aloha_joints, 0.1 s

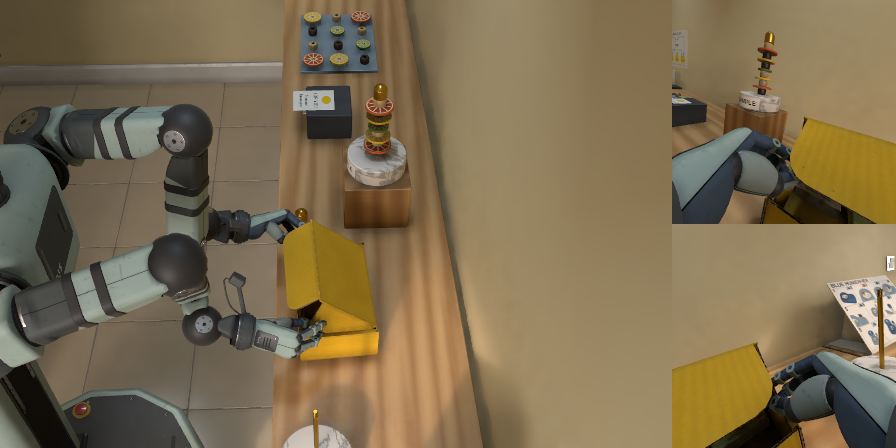R joints 108 -10 35 111 86 62 128, 553 -67 101, 73 53 -43, 63 -77 12, 4, tips 13 30 105, 24 50 107, 4 44 106, -9 36 47. L joints 111 -13 22 120 86 62 144, 540 130 103, 75 -49 -45, -60 -79 -13, 4, tips 17 -31 105, 22 -52 107, 5 -42 104, -8 -36 47. Torso joints 739. Base. Camera 542 -844 1219, 4 68 -74, 100 -6 0
[1.940, -0.228, 0.378, 2.090, 1.502, 1.086, 2.506, 0.05, 0.017, -0.031, 0.105, 0.022, -0.052, 0.107, 0.005, -0.042, 0.104, -0.008, -0.036, 0.047, 1.886, -0.169, 0.606, 1.945, 1.503, 1.090, 2.232, 0.05, 0.013, 0.030, 0.105, 0.024, 0.050, 0.107, 0.004, 0.044, 0.106, -0.009, 0.036, 0.047, 0.739, 0.000, 0.000, 0.000]

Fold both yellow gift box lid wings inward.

[1.946, -0.354, 0.254, 2.074, 1.401, 1.086, 2.554, 0.00, 0.015, -0.053, 0.095, 0.017, -0.032, 0.100, 0.004, -0.035, 0.100, -0.008, -0.035, 0.047, 1.909, -0.275, 0.482, 1.938, 1.412, 1.090, 2.281, 0.00, 0.007, 0.053, 0.095, 0.016, 0.031, 0.099, 0.004, 0.036, 0.102, -0.009, 0.036, 0.046, 0.739, 0.000, 0.000, 0.000]
